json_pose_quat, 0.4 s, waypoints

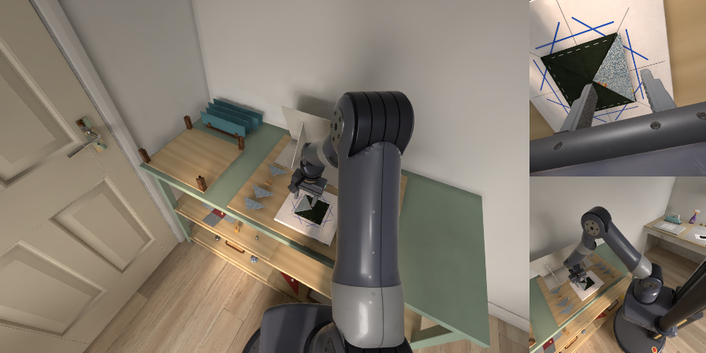R 531 61 56, -1 0 -100, 41 91 0, 57. Base. Head 5 49. Camera 19 161 751, 66 6 -75, 9 -100 0
{"arm": {"position": [0.531, 0.061, 0.056], "rotation": [0.004, -0.211, -0.978, 0.001], "gripper": 0.057}, "base": [0.000, 0.000, 0.000], "head": [0.095, 0.849]}

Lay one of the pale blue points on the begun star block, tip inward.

{"arm": {"position": [0.524, 0.055, 0.045], "rotation": [0.004, -0.234, -0.972, 0.002]}, "base": [0.000, 0.000, -0.001], "head": [0.093, 0.849]}
